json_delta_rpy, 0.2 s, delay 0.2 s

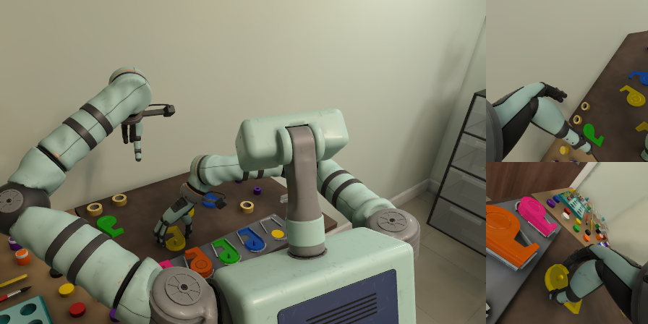R 491 134 19, 0 0 -100, -7 100 0, 51, tips 13 7 105, 18 72 106, 3 71 105. L 577 204 253, 0 0 -100, -100 0 0, 81, tips 13 10 103, 18 -89 104, 3 -90 105. Base. Camera -262 341 689, 78 -40 -49, -43 -90 6

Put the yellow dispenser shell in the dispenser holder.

{"right": {"position": {"x": -0.2, "y": -0.2, "z": -0.6}, "grip": 0.53, "thumb": {"thumb_x": 0.0, "thumb_y": 2.0, "thumb_z": 0.0}, "index": {"index_x": 0.0, "index_y": -3.0, "index_z": 0.1}, "middle": {"middle_x": 0.0, "middle_y": -3.4, "middle_z": 0.0}}}
